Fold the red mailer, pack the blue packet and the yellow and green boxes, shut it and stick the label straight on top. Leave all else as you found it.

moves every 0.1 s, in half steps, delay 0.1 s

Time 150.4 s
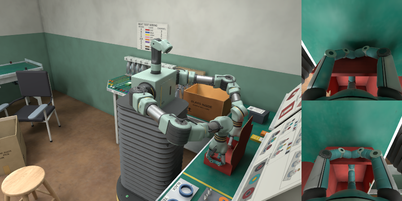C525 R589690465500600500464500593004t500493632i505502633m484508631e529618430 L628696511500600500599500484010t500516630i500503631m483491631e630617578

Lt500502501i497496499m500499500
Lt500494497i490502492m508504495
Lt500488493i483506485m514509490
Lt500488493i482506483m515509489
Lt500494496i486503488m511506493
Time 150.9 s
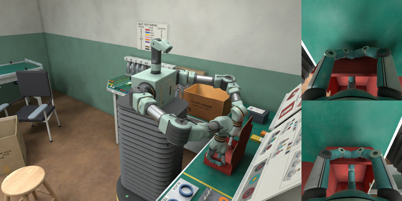C525 R589690465500600500464501593004t500493632i505502633m484508631e529618430 L628696511500600500599500484009t500514629i500503630m483491630e630617578

Lt500499499i490500493m506503497
Lt500503501i496497498m501499500
Lt500505502i498495500m499498501
hold
Lt500499499i493499496m504502498
Lt500491495i486504489m511507493
Lt500487492i482507483m515509489
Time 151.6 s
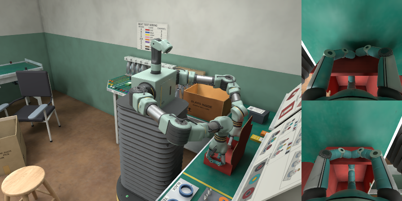C525 R589690465500600499464501593004t500493632i505501633m484508631e529618430 L628696511500600500599500484011t500518630i501502631m482489631e630617578

Lt500490494i483505484m514508490
Lt500493495i484504485m514507491
Lt500497498i488501491m509504495
Lt500501500i493498496m503501499
Lt500504502i497496499m500499501
L499498498t500507504i503492503m497497503
L500498497t500515508i518484508m491494507
L500498497t500520509i530478509m485492509
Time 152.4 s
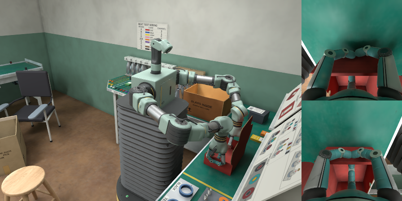C525 R589690465500600500464500593004t500493632i505502633m484508631e529618430 L629696511500600500599500484012t500519631i502502632m482489632e630617578

Lt500518507i527483507m486492507
L500498500i520489503
Lt500506503i509495501m496498502
L498492501t500501501i504498500
L497488502t500502501i501500500
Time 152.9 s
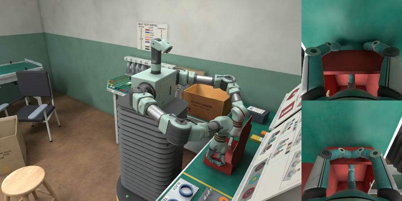C525 R589690465500600500463500593004t500493632i505502633m484508631e529618430 L629696510500600500599500483064t500542642i534479641m466480641e630617578

L496482501t500499499
L496480501
L496480498t500498499i500501500
L498480497
L498484497t500499500
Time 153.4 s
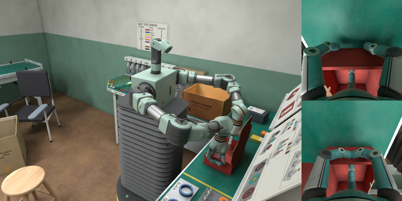C525 R589690465500600500463500593004t500493632i505502633m484508631e529618430 L628694510500600500599500484064t500541642i535479641m465480642e630616578

hold
hold
hold
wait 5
L495488507508500481500t500507505i505497505m495497505
L492478512514498460500t500511505i509495505m491495505
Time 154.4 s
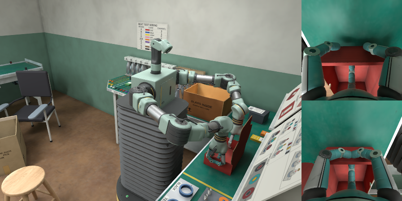C525 R589690465500600500463500593004t500493632i505502633m484508631e529618430 L628692509500600500599500484063t500540642i535480641m465480642e630614577

L486472514521498443500
L487470513521500437500
L488474507521508437500
L490476500520518438500m499499500
L492482496516528443500
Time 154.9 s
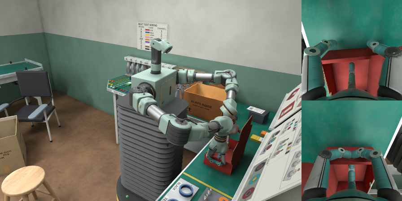C525 R589690465500600500463500593004t500493632i505502633m484508631e529618430 L627688512532594512594470482084t500550647i543475646m457475647e625605567

L497486493511538453500
L504490492506548469500
L509492493503558485500
L514498502502564496500
L517500509500568500500
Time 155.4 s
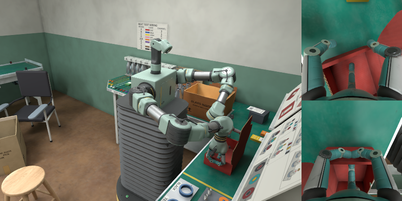C525 R589690465500600500463500593004t500493632i505502633m484508631e529618430 L628685510561579505573447457084t500551647i543475646m456475647e619598557

L515502516500568500500
L514504517499566498500
L510508515499554498500
L509512511499542498500
L505518506500528500500
